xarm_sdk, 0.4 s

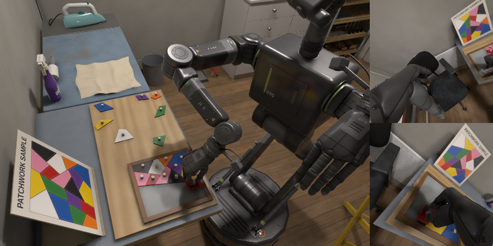R 467 8 58, 0 0 -100, 96 -29 0, 1, tips 15 34 125, 16 56 127, 7 45 67, -10 42 59, -22 41 53. L 389 282 396, 0 0 -100, -100 0 0, 96, tips 15 12 123, 21 -106 124, 4 -106 125, -13 -107 122, -28 -104 102. Camera 810 354 819, -45 -55 -71, -80 60 5
right.set_servo_cartesian([467.1, 7.6, 58.4, -179.9, 0.3, 73.0])
right.set_gripper_position(12)
right.move_thumb(14.5, 34.0, 124.8)
right.move_index(15.8, 56.1, 126.7)
right.move_middle(6.5, 44.5, 66.6)
right.move_ring(-10.3, 41.7, 58.7)
right.move_little(-21.8, 40.6, 53.5)
left.set_servo_cartesian([389.4, 281.9, 396.2, -179.9, 0.1, -89.9])
left.set_gripper_position(850)
left.move_thumb(15.1, 12.0, 123.1)
left.move_index(21.1, -105.7, 124.2)
left.move_middle(4.0, -106.2, 125.3)
left.move_ring(-12.5, -106.9, 121.5)
left.move_little(-28.1, -104.4, 102.2)

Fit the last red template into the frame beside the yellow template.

right.set_servo_cartesian([467.2, 7.5, 52.0, -180.0, 0.0, 72.9])
right.set_gripper_position(0)
right.move_thumb(15.4, 42.1, 122.5)
right.move_index(17.4, 48.3, 123.8)
right.move_middle(6.5, 44.1, 66.8)
right.move_ring(-10.0, 41.5, 59.3)
right.move_little(-21.4, 40.6, 54.1)
left.set_servo_cartesian([389.5, 281.4, 396.2, -179.9, 0.1, -89.9])
